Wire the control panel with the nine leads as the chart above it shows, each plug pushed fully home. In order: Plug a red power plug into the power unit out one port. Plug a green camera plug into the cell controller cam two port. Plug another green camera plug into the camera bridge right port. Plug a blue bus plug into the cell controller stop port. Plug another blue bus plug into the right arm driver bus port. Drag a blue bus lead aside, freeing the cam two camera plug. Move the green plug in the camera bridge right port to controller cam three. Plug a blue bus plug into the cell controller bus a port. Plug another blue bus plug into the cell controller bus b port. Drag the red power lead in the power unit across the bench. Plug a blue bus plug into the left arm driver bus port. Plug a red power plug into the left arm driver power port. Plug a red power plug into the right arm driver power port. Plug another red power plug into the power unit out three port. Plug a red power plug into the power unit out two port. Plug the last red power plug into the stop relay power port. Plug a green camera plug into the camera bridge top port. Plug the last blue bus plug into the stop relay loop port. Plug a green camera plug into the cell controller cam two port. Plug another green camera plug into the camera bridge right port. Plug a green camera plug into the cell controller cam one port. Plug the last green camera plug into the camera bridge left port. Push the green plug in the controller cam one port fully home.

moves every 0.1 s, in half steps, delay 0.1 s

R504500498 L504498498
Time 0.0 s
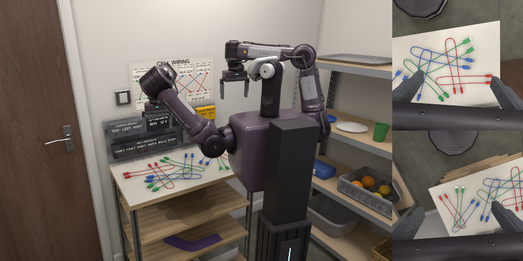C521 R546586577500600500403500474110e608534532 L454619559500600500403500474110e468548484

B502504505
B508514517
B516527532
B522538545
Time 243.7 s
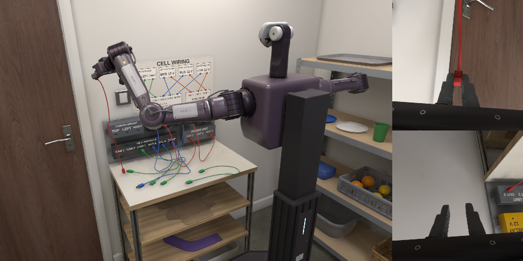C521 R608647676450565558424500435026e701575594 L383554576425543550445500416012e459582503

L530434537508510511500
L537440532507514508500
L549452523506520506500e497484501
L561466513504526505500e499482472
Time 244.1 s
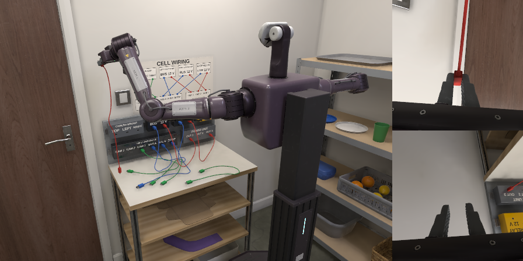C521 R608647676450565558424500435026e702575594 L391541584428536559437500423012e459579507

L573480504503532502500e501486453
L582492497500536500500e506488448
L584496497500538500500e508490445
L583498498500538500500e511490444
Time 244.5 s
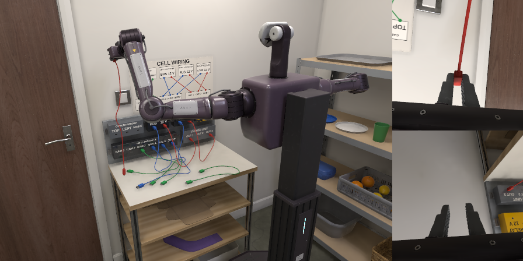C521 R609647676450565558424500434026e702575594 L408538584444534576419500441012e460576496

L585498499501538498500e515490444
L586498498499540497500e516488451
L587496496500540500500e514490458
L585496495500538500500e512494466
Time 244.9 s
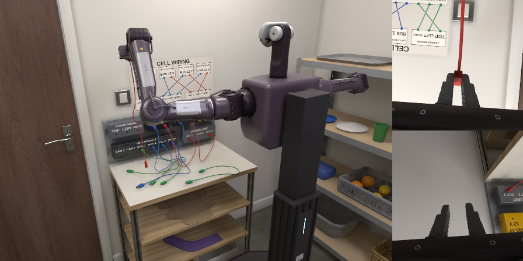C521 R608647676450565558424500434026e701575594 L426538585468534588406500466012e464573484

L585496495500538500500
L586496498500538500500
L585498504498536499500
L580498508498532499500
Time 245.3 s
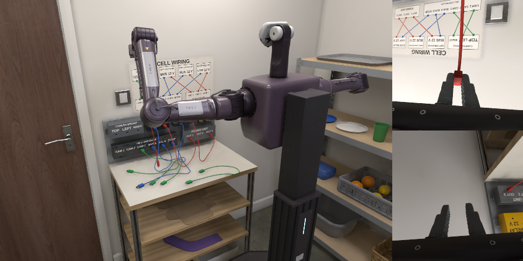C521 R608647676450565558424500434026e701575594 L444537585493535594400500493012e465573481

L579500519498528499500
L577502527498522499500
L574502532498518499500e494498524
L572502535498516499500e494492524
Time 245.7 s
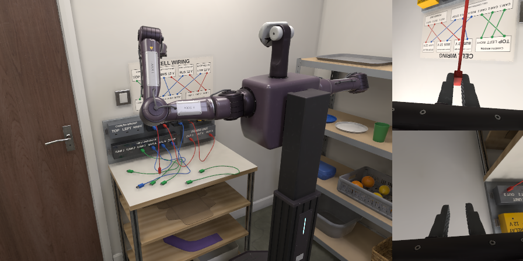C521 R608647676450565558424500435026e701575594 L460538591509536593401500510012e463573486

L571500537499514502500e491494529
L571502537497514501500e489492535
L571504537497514501500e491490536
L570502539497514501500e492488539
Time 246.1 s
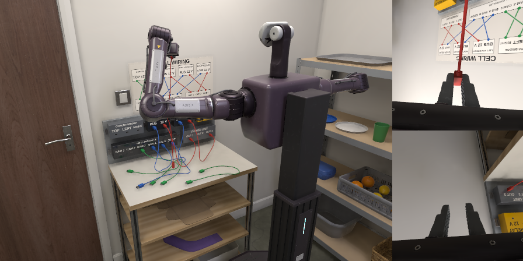C521 R609647676450565558424500435026e701575594 L476538600519538591402500521012e461571493

L568502538498514499500e492492544
L569502536497514501500e492492548
L571504537497514501500
L571502537499514502500
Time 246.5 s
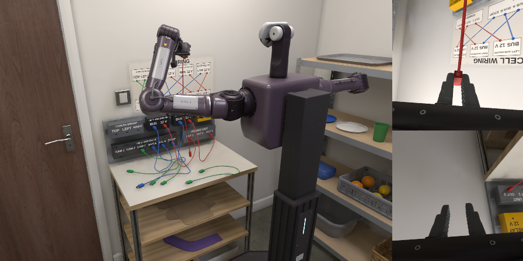C521 R609647676450565558424500435026e701575594 L491539609528540587405500531012e460568503

L569502536499514502500
L569502536497514501500
L566502534498514499500
L560502531500512500500
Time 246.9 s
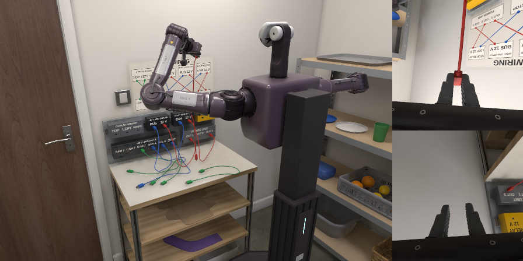C521 R609647676450565558424500435026e701575594 L506540618537541583409500541012e460566516

L551502524499510502500
L537500516499508502500
L519500506
hold
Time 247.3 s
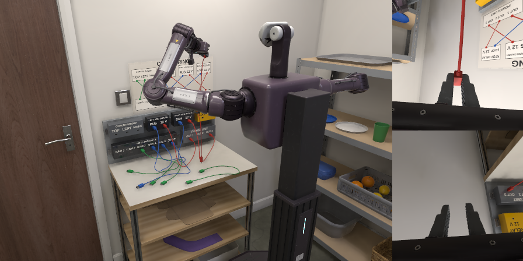C521 R609647676450565558424500435026e702575594 L514541623542542580411500546012e461565523

hold
hold
hold
L499498497
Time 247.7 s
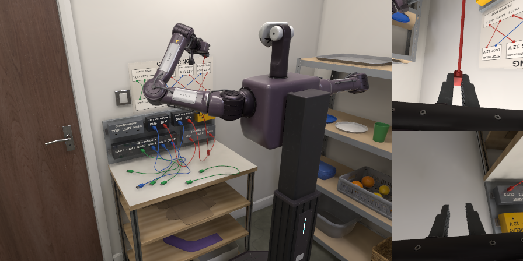C521 R609647676450565558424500435026e702575594 L514541623542542581411500546012e461565523

hold
hold
hold
hold
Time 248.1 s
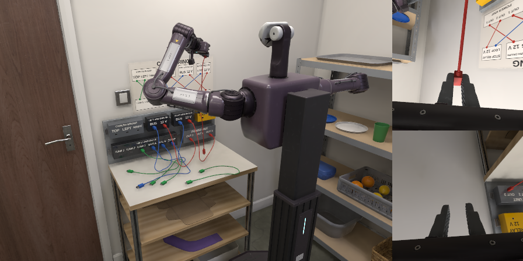C521 R609647676450565558424500435026e701575594 L514541623542542580411500546012e461565523

hold
hold
hold
hold
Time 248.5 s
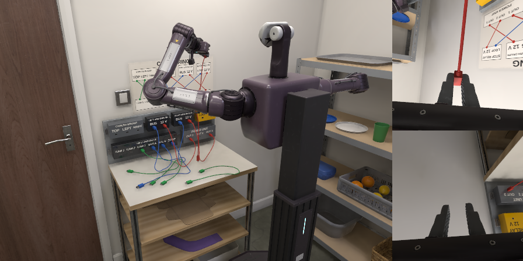C521 R609647676450565558424500435026e701575594 L514541623542542580411500546012e461565523

hold
hold
hold
hold
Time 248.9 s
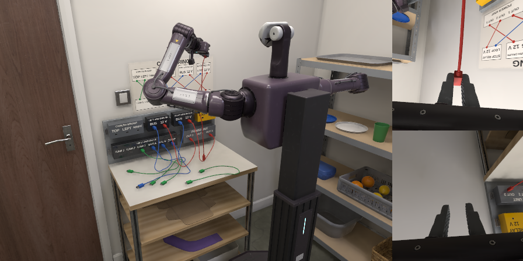C521 R609647676450565558424500435026e701575594 L514541623542542580411500546012e461565523

hold
hold
hold
hold
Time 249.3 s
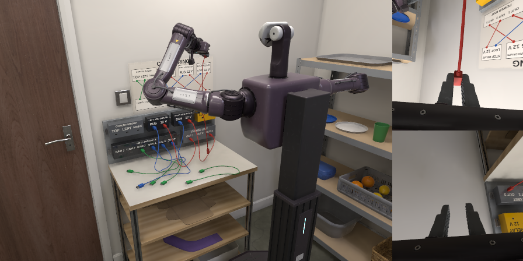C521 R609647676450565558424500435026e701575594 L514541623542542580411500546012e461565523

hold
hold
hold
hold
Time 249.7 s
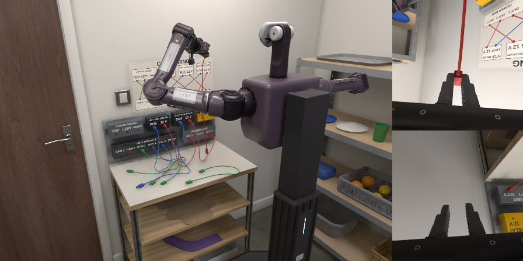C521 R609647676450565558424500435026e701575594 L514541623542542580411500546012e461565523

hold
hold
hold
hold
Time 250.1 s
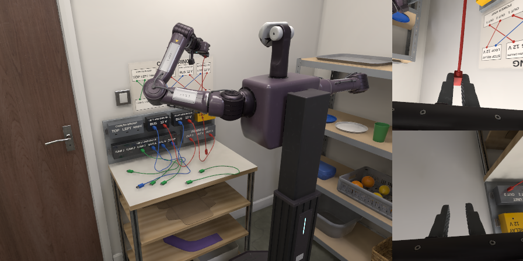C521 R609647676450565558424500435026e701575594 L514541623542542580411500546012e461565523

hold
hold
hold
hold
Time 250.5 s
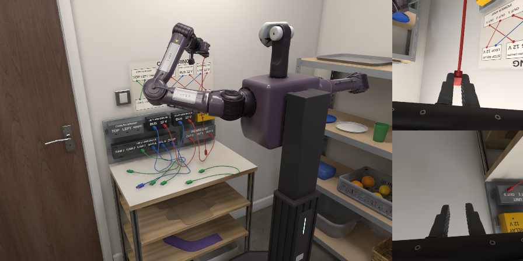C521 R609647676450565558424500435026e701575594 L514541623542542580411500546012e461565523

hold
hold
hold
hold
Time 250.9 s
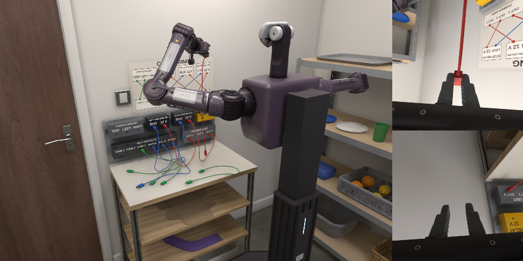C521 R609647676450565558424500435026e701575594 L514541623542542580411500546012e461565523

hold
hold
hold
hold
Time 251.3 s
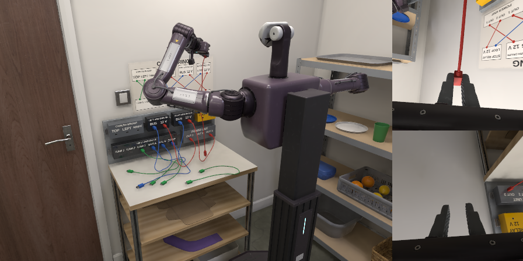C521 R609647676450565558424500435026e701575594 L514541623542542580411500546012e461565523

hold
hold
hold
hold
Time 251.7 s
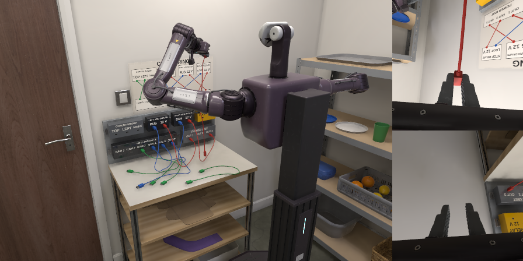C521 R609647676450565558424500435026e701575594 L514541623542542580411500546012e461565523

hold
hold
hold
hold
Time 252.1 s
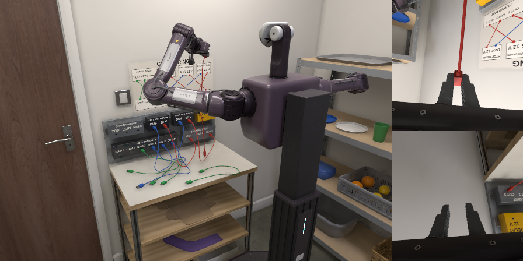C521 R609647676450565558424500435026e701575594 L514541623542542580411500546012e461565523

hold
hold
hold
hold
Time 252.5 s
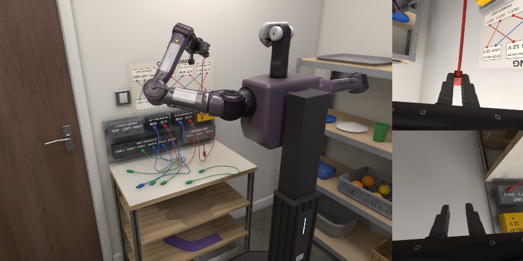C521 R609647676450565558424500435026e701575594 L514541623542542580411500546012e461565523

hold
hold
hold
hold
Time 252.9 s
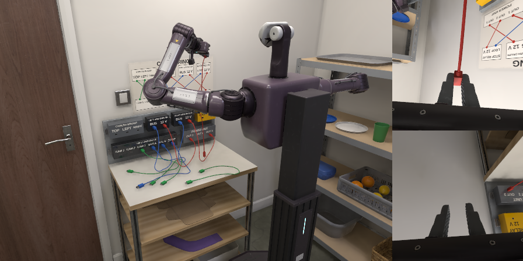C521 R609647676450565558424500435026e701575594 L514541623542542580411500546012e461565523

hold
hold
hold
hold
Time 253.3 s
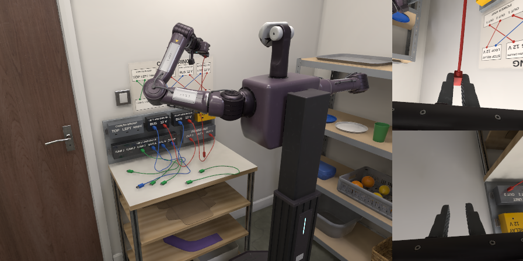C521 R609647676450565558424500435026e701575594 L514541623542542580411500546012e461565523

hold
hold
hold
hold
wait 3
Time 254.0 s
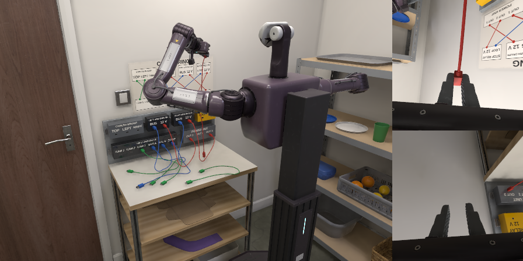C521 R609647676450565558424500435026e701575594 L514541623542542580411500546012e461565523

hold
L502512497
L506528497498500499500
L513544501497498501500
L519554506496496503500e500512500
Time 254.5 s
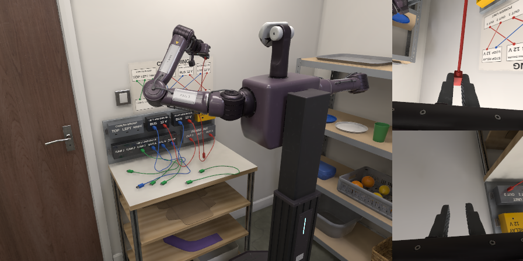C521 R609647676450565558424500435026e701575594 L515545623542543580411501546012e460568522

L532562513494494503500e501508510
L541566521491494504500
L552570526490492506500
L554574530488488505500
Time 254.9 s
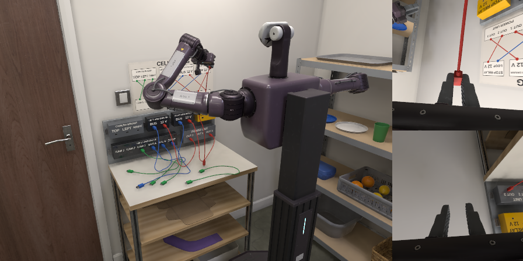C521 R609647676450565558424500435026e701575594 L522559628537549579409501542012e461569528

L554576530488488505500
L552580529487488507500
L546586528485486506500e528494564
L544588527484484505500e531480559
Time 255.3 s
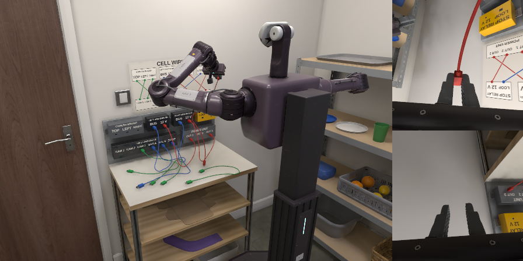C521 R609647676450565558424500435026e701575594 L534577636527558577406500533012e466569542

L541590525484484505500e536480559
L538592526484482505500e540476559
L537594528484482505500e546484562
L536594527484482505500e551498565
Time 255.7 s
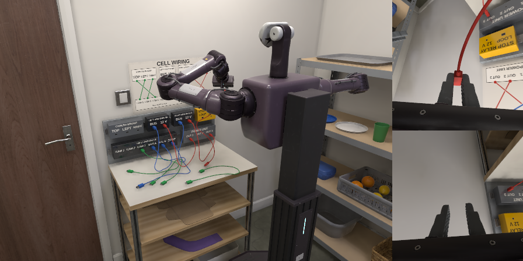C521 R609647676450565558424500435026e702575594 L543598643515568571402501520012e474564555

L524596523485482503500
L509594521486480501500
L488594518488478500500
L469592515493476501500
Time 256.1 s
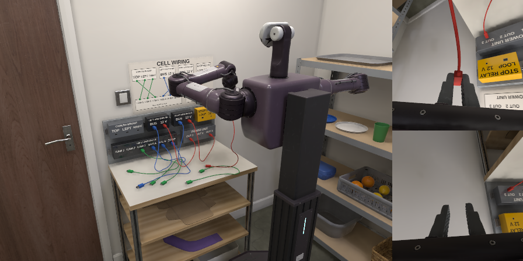C521 R609647676450565558424500435026e702575594 L547619649504577564400500505012e483570565

L455592511496474500500
L450594511496474500500
L448594512496474500500
L448594512496474500500
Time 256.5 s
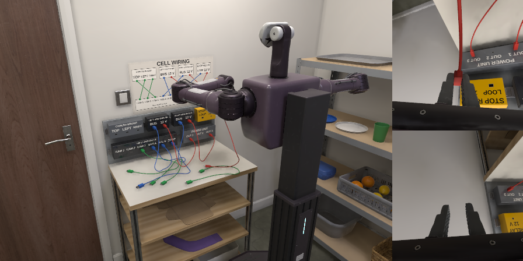C521 R609647676450565558424500434026e702575594 L537640652491580560401500486012e484580566

L449594510497472498500
L447592509497472498500
L446590511497474498500
L448586515497476498500e518532508
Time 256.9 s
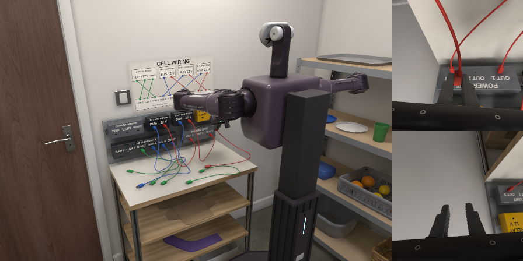C521 R609647676450565558424500435026e702575594 L526661655480582554406500465012e486590567

L453572522498480499500
L457556531498486499500
L464538540498492499500
L469520543500496500500
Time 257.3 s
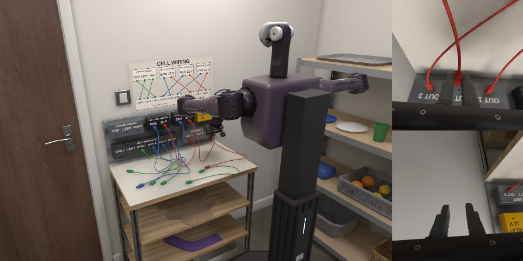C521 R609647676450565558424500435026e702575594 L516677661474583549412500453012e491595570

L477510537
L483506527
L490500513
L496498503
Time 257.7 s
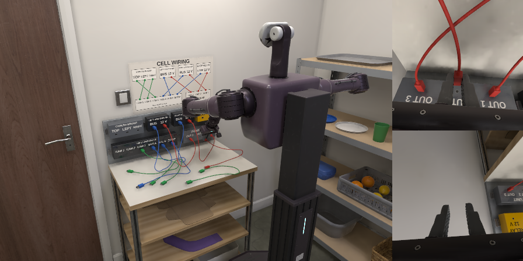C521 R609647676450565558424500435026e702575594 L511680669473583548412500452012e495596572

hold
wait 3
L497498496
L495498497
hold
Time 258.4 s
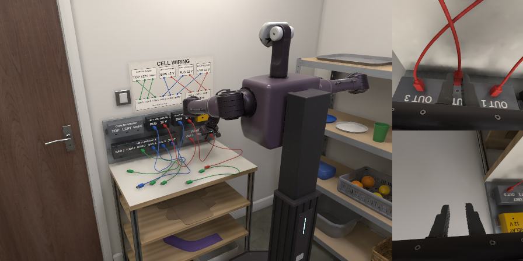C521 R609647676450565558424500435026e702575594 L511680670473583549412500452012e495596572

hold
hold
L494498506
L489498517498500499500
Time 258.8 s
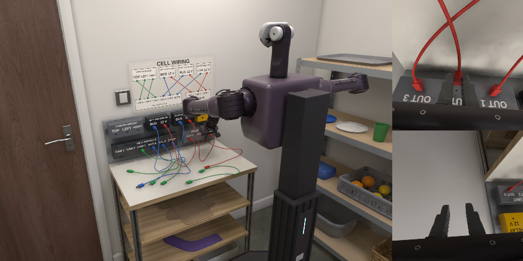C521 R609647676450565558424500434026e702575594 L510679670473583549412500452012e496596572

L487498520
L488498518
L490498513500498500500
L493496508
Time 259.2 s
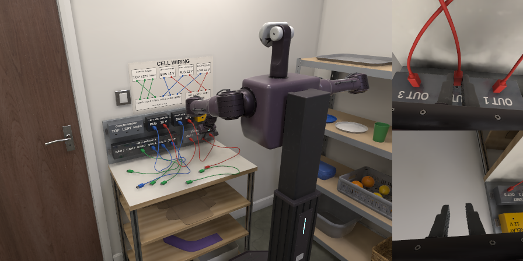C521 R609647676450565558424500435026e702575594 L507680675473584548413500451012e500596574

L492496507e517494510
L493498508
L491498511
L490498513
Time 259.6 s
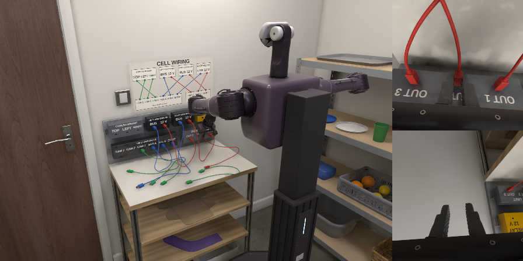C521 R609647676450564558424500434026e702575594 L506679677473584547413500451012e502596576

L489498516503500499500
L489498516
L489498516
hold
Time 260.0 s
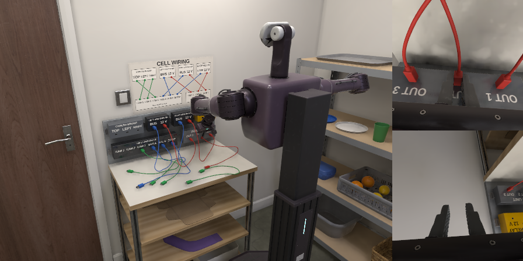C521 R609647676450564558424500434026e701575594 L505679678474585546413500451012e505596577

hold
hold
L497498501
L501498494
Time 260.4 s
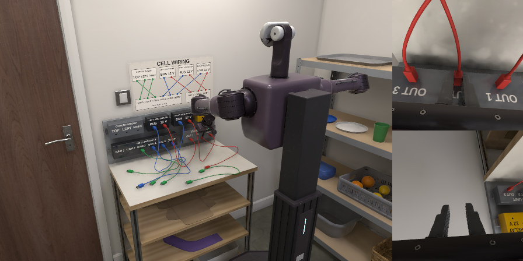C521 R609647676450565558424500435026e701575594 L505679678474584547413500451012e504596577

hold
L501498494
hold
hold
